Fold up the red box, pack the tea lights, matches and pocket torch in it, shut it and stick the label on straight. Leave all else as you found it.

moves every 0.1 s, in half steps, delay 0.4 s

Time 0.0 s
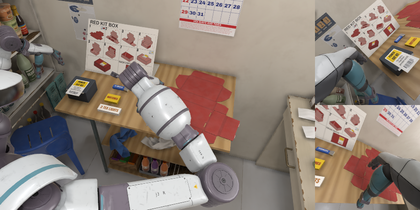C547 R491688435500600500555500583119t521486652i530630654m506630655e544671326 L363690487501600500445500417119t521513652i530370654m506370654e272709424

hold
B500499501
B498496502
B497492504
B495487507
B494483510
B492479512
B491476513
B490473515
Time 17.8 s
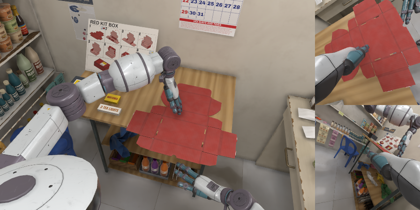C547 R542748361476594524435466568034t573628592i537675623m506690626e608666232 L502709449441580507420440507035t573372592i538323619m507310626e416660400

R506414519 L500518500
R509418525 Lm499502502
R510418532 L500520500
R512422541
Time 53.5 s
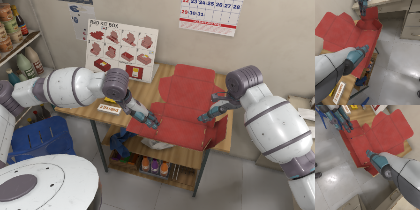C547 R559679381513583446479555581034t572628592i537674624m507689626e604655293 L471696392472595484418468453035t572372592i538322619m506311626e352660398

R478568511494502499500 L438548481507530479500
R486574506 L446548487507530479500
R489574503500500500500 L454556494505530478500
R495556502 L474574507502530483500
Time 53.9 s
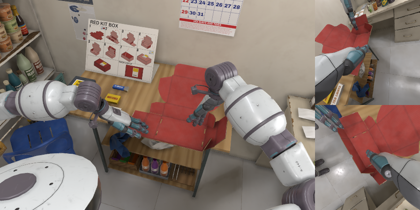C547 R550689386514574434485568572034t572628592i537674624m507689626e599650305 L457705389486599495406485471035t572372592i538322619m506311626e327669386

R497534501 L492586519501526489500
R502516501 L502562517500516496500
L502524508
hold
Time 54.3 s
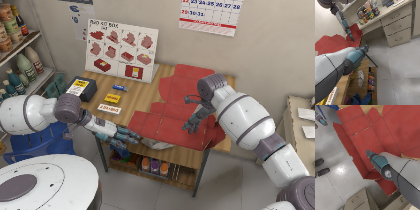C547 R547703387514573433485568571034t572628592i537674624m507689626e598656307 L448719388502600501400502495035t572372592i538322619m506311626e310677372

Rm499502498 L502500501500500500500
hold
Rm499501499 L500502500
hold
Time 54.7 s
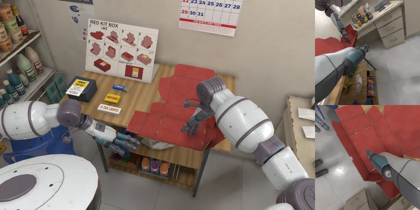C547 R547704387514574435485567573033t572628592i537674624m507689626e599657306 L449724390503600501400503499035t572372592i538322619m506311626e310680371

Rm499500500
R500504500 L499500502
L497498501
Rm499499501
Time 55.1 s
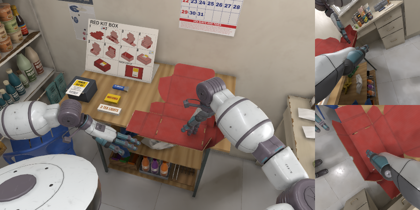C547 R547704387514574435485567573034t572628592i537674624m506691625e599657306 L449725390503600501400503500035t572372592i538322619m506311626e310681371

hold
hold
R502506496m500498502
R503512495
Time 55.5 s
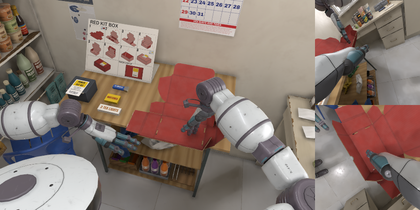C547 R547704388514574435485567573034t572628592i537674624m505691624e599657306 L448724390503600501400503500035t572372592i538322619m506311626e309680370

R502514492
R503514490m500497503
Rm501497504
L501502503
R502510496
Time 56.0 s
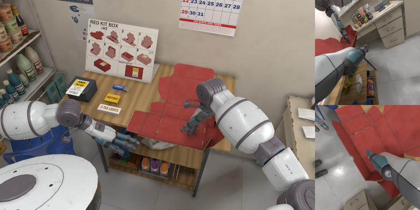C547 R547705387514576436485565574035t572628592i537674624m505692623e599657305 L448724389503600501400503500035t572372592i538322619m506311626e309680370

Rm501495506
Rm501494507
R501512498 L505510516498500499500
R501514498m501493508 L510524546497502496500e511506510
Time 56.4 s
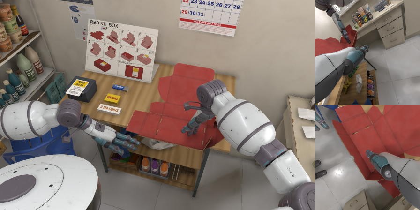C547 R548705386514576437485565575035t572628592i537674624m506692623e600657303 L448724390503600501400503500035t572372592i538322619m506311626e309680370

R501516498 L517518566
R504518497m501492509 L523490569
L533466561
R503518495m501493508 L544460553
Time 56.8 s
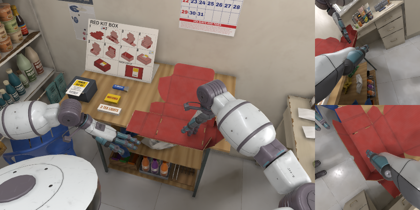C547 R547705386514577437485564575035t572628592i537674624m506692623e600658303 L449727395505600500400505500035t572372592i538322619m506311626e311681371

Rm501492508 L556466543
R502518496m501492508 L567476536m499498498e561494543
L569488528
R503520495 L566498521m499498498
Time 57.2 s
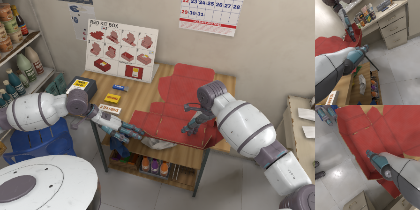C547 R547706387514578439485563576034t572628592i537674624m506691625e600658302 L455722406505600500400505501035t572372592i538322619m507312627e319681378

L525502513
Rm501493508 L460500506501500498500
L418498518m500501500
L410498543m500501501e438488463
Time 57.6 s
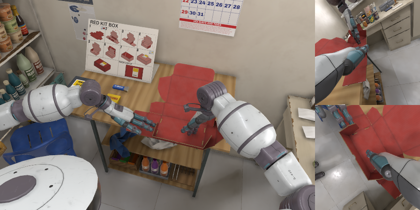C547 R547706387514578439485562577034t572628592i537674624m506690625e601658302 L469718412505600500400505500035t572372592i538323620m506310626e332681387

L425502569e460486477
R504520497 L443506585
L468514594
L497520600
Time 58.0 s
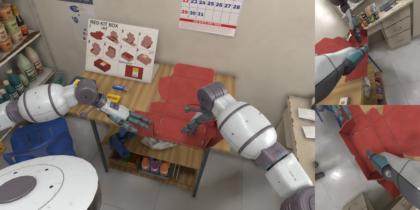C547 R547706387514579440485562577034t572628592i537674624m505690625e601658302 L455718418506600500400506501035t572372592i538323620m506310626e323680381

L516526601e556510534
Rm501492508 L524526603e564508536
R505522496 L526524604e571506537
L527526603e575506538
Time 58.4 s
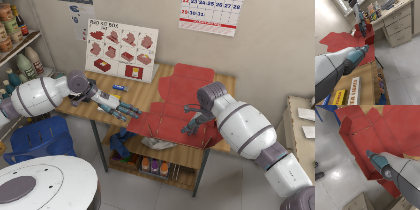C547 R547706387514579440485562577034t572628592i537674624m506690626e601659302 L449720435506600500400506501035t572372592i538323620m506311626e324681382

R503520495 L535528588e577508534
L551530570e579508530
L565524535502500501500e567506524
R503522495 L573514495e546504515
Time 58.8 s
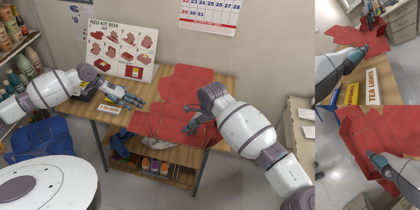C547 R547706387514579440485561578033t572628592i537674624m506689626e601658302 L455725458506600499400506501035t572372592i538323620m506311626e339683390

Rm501493507 L557496465
R503520495 L527478444
L508468438
Rm500493508 L510464438i500500499
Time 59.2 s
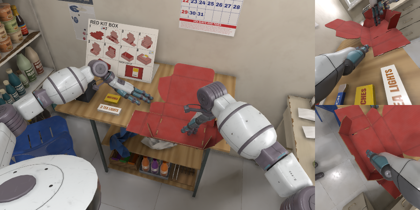C547 R547706387513579441485561578033t572628592i537674624m506689626e601658301 L468729462505600499400505501035t572372592i538323620m506311626e353684395

L522464437e478484495
L527470433e483484498
L532480440i501499499e495488502
L540492458i502499499
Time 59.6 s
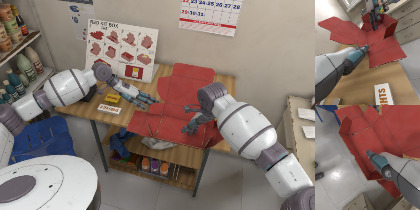C547 R547706387513579440485561578034t572628592i537674624m506689626e601658301 L470722449505600500400505500035t572372592i537324620m506311626e348683393

L517496484
L462502512m502498498
R502522496 L415498520
L395492510e419492464
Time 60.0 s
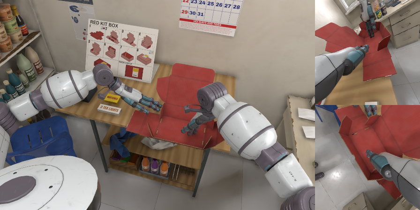C547 R547706387514579440485561578034t572628592i537674624m506690626e601659301 L477717438505600500400505500035t572372592i538323619m505312627e346680394

R502520496 L401490482500494500500i499500500e410486457
L417500452500486500500m500501500e402488446
L444508448498484499500
R502520496 L474506473
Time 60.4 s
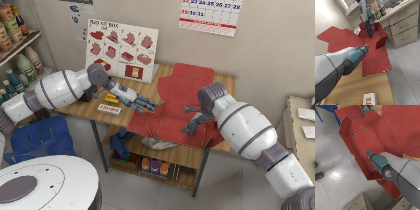C547 R547706387513579441485561578033t572628592i537674624m506689626e601659301 L462716440506600500400506501036t572372592i538323619m507310625e336680389

R502520496
Rm501493507
R505522496
hold
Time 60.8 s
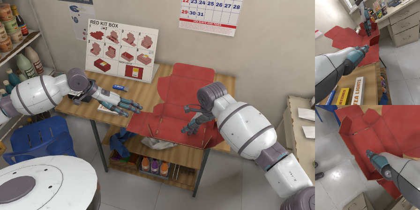C547 R547706387514579440485561578034t572628592i537674624m506690626e601659302 L449716431507600501401507492035t572372592i537323619m507311625e320678380

L503502504
R502520496 L503504506
hold
hold
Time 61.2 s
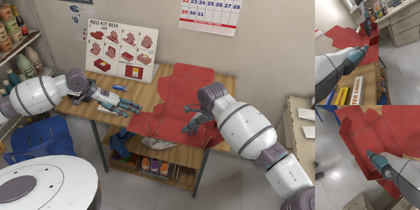C547 R547706387514579440485561578034t572628592i537674624m506690626e601659301 L449716431506600500401506492035t572372592i537323619m507311625e321678380

hold
L488510462501488498500
L476520422501474498500
L467524399502468496500
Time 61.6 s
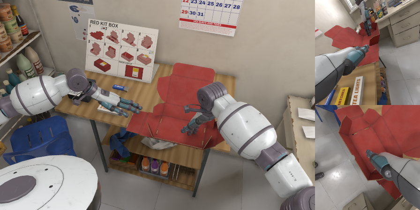C547 R547706387513579440485561578034t572628592i537674624m506689626e601659301 L450716432506600500401506492035t572372592i537323619m507311625e321678380

Rm500494507 L470522398502468496500e427490437
L475528398500468496500e435490439
L482536402501468494500e444498443
L487554409503468490500
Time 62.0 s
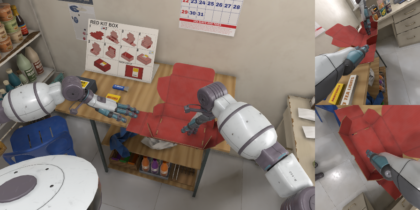C547 R547706387513579440485561578034t572628592i537674624m506689626e601659301 L445719419508600502403508477035t572372592i537323619m507311625e311678372

L494568422507468488500
L501580442507474486500
L510586464507480486500
Rm501493507 L517582498506490492500
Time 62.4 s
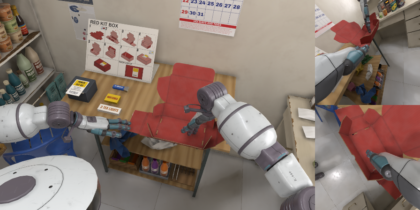C547 R547706386513579440485561578034t572628592i537674624m506690626e601659301 L441726398512599506412513455035t572372592i537323619m507311625e299678360

L524568524504496497500
L534538547e532528528
L537504554500500500500
L525458538
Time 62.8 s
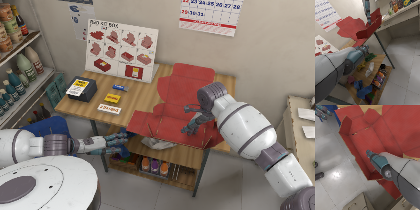C547 R547706387514579440485561578034t572628592i537674624m506690626e601659302 L443744390519597514421524443035t572372592i537323619m507311625e296688353

Rm501494507 L509428518500502500500
L505412512500506500500m499501502
L514412516500512500500m499501502e506458523
L526416519500518500500e511458531
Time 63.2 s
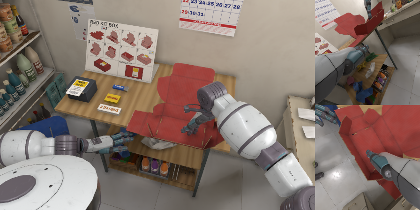C547 R547706387513579440485561578033t572628592i537674624m506689626e601658301 L449741398520597514421524443035t572372592i537323619m507311625e303692360

Rm501494507 L536424521498522499500i500500501m500498498e523464537
L548434525498524499500i500499500e536474544
Rm501495505 L560444527498526499500i500498498
Rm502493507 L570458526499524497500i500498498
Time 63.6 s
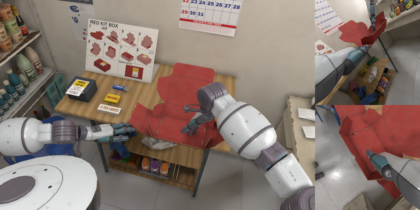C547 R547706387514579440485561578034t572628592i537674624m506690626e601658302 L451725400520597513417524450034t572372592i537324621m506312627e304683364

Rm502493506 L578472523498524499500
L581486514498520504500i499498497
L580498502498516508500i500497496e583498557
Rm501492508 L578514489497510510500i500496495e584500551
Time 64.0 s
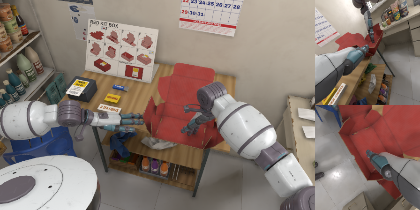C547 R547706387514579440485561578034t572628592i537674624m506690626e601658302 L464712405523597508409524468035t572372592i538324621m506310626e313679374

L574522485496504512500i500498497e580504545
L557526487497500510500i501501500
Rm501492509 L533522493i500502502
L499506502i500501502
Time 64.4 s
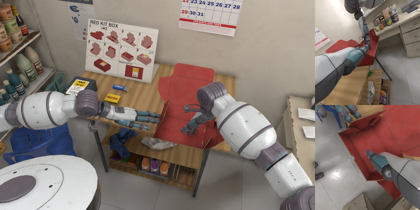C547 R547706387514579440485561578034t572628592i537674624m506689625e601659302 L480712404518598504404518477037t572372592i537320617m506310626e330680386

L468490510501500498500m502501501
Rm501493508 L441476517501498494500i500501501m503502502
L429472514500494496500
Rm501493508 L430458504498484504500e442464472
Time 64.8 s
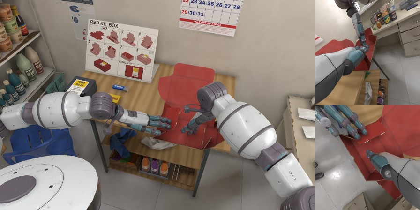C547 R547706387513579440485561578034t572628592i537674624m507689626e601659302 L484714403516599504404516476037t572372592i537322618m505309624e338681390

L438450490496476512500m499500500
L438444490493474517500
L431448498491474518500
L426448504490474519500
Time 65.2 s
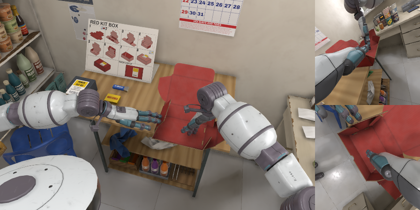C547 R547706387513579440485561578034t572628592i537674624m506689626e601658301 L472708404518598505406519471035t572372592i537323620m508311626e325677383

L430454504491476518500
Ri500503496 L458470503493486512500e488464493
L485490503e498480499
hold
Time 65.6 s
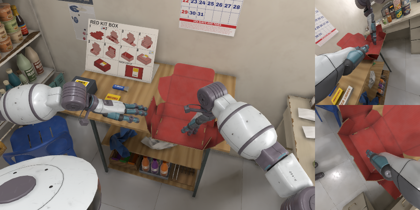C547 R547706387513579440485561578034t572628592i537674624m506690626e601658301 L455695403504600502413505451035t572372592i537323619m506311626e318668380

hold
Rm501493507 L503502504
Lt517511504i499502502m500501501
Lt536545521i496508506m500507504
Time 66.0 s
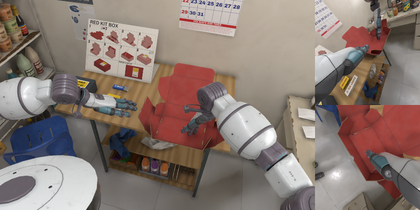C547 R547706387513579440485561578034t572628592i537674624m507690626e601659302 L451692403500600500415500448035t572372592i537323619m506311626e316664379

Lt527586540i494512508m499518506
Lt484617546i494513508m499522504
Lt429621523i497509505m500519500
Lt423583502
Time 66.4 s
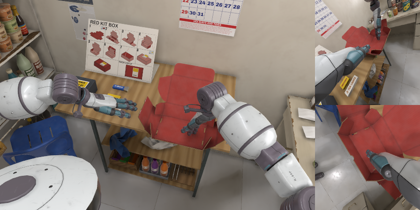C547 R547706387513579440485561578033t572628592i537674624m506690626e601659302 L451692403500600500415500448046t591386598i536326622m506314628e316663379

Lt448541490
Lt478519488
Lt497510491
Lt494505494
